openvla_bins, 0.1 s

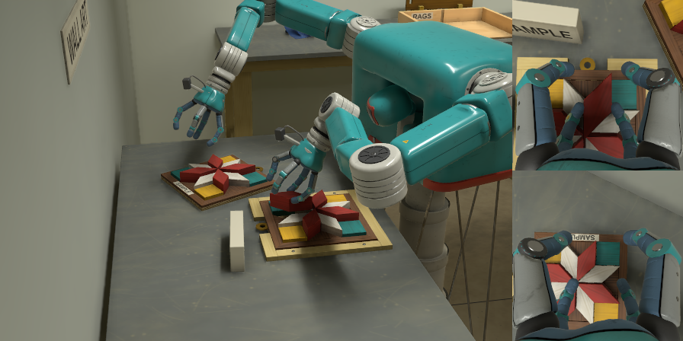R -160 -94 1706, -45 89 4, 7 0 100, 81, tips 0 -47 123, 47 0 123, 0 47 123, -47 0 123. L 65 42 1512, -55 79 27, -70 -61 38, 65, tips 0 45 123, 44 0 123, 0 -33 124, -33 0 124. Base. Camera 759, -2 -91 -42

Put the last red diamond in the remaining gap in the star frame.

128 128 128 128 128 128 164 128 128 128 128 128 128 128 128 128 128 128 128 128 130 129 128 128 128 101 128 128 128 128 128 128 128 128 128 128 128 128 128 128 128
